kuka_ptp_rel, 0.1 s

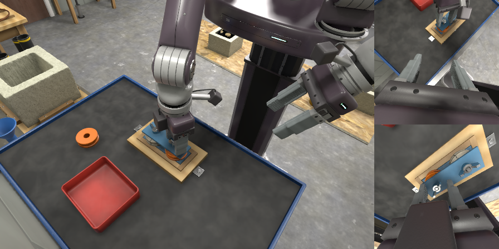R joints -24 56 14 68 0 43 49, 516 15 66, -1 -1 -100, -42 -91 1, 46. L joints 24 1 45 107 69 40 41, 409 197 194, 36 -50 -79, -82 -58 -1, 65. Torso joints 892. Base. Camera 773 251 532, -51 -41 -75, -64 77 2

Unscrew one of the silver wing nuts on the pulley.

R: PTP_REL {A1 0.02, A2 0.10, A3 0.00, A4 -0.24, A5 0.06, A6 0.23, A7 12.39}
